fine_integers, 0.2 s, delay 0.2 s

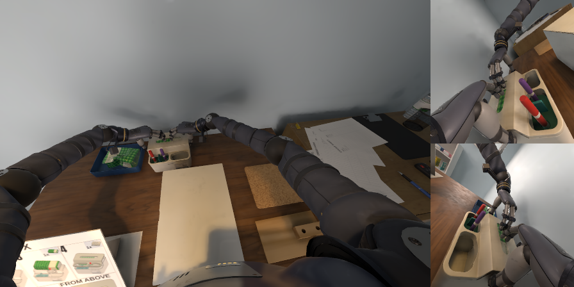R 659 69 124, 13 36 -93, 30 88 38, 82, tips 13 -5 123, 24 92 125, 6 93 125, -10 40 66, -21 39 60. L 659 191 126, 12 -36 -93, -27 88 -38, 84, tips 13 7 123, 23 -92 126, 6 -92 125, -10 -40 66, -22 -39 59. Base. Head -11 49. Camera 129 -14 680, 65 -12 -75, -19 -98 0
65868,6868,12352,4988,29767,5817,8202,1290,-460,12347,2397,9215,12528,609,9268,12479,-987,4044,6566,-2137,3934,5956,65940,19122,12604,-4530,29860,-5865,8433,1250,727,12316,2340,-9216,12574,646,-9195,12536,-967,-4023,6610,-2153,-3935,5911,0,0,0,-1879,8506

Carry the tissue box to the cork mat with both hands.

65053,4489,15560,4969,29733,6087,6702,1979,1568,12449,2390,9249,12486,605,9331,12495,-994,4058,6531,-2111,3945,5954,65224,15306,15671,-4506,29850,-6123,6668,2057,-1758,12422,2343,-9272,12565,653,-9193,12532,-959,-4027,6563,-2135,-3935,5912,3,-1,7,-1875,8505
